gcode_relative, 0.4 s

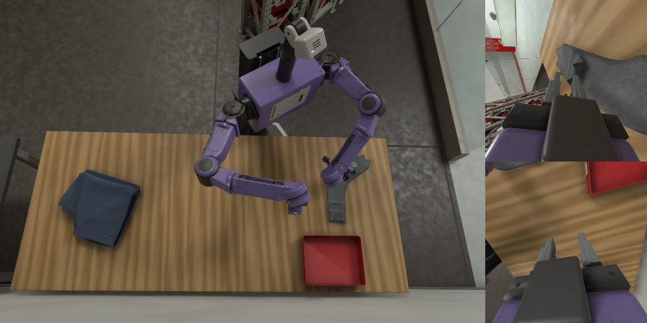R 512 -237 1021, 8 11 -99, 82 -57 0, 46. L 491 159 851, 1 81 -59, -1 -59 -81, 24. Base. Camera 590 -581 2274, -26 20 -94, 53 85 4

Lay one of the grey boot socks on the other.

T2 G91 G1 X0.2 Y-0.2 Z19.0 A-8.3 B0.0 C-0.1 S29.0
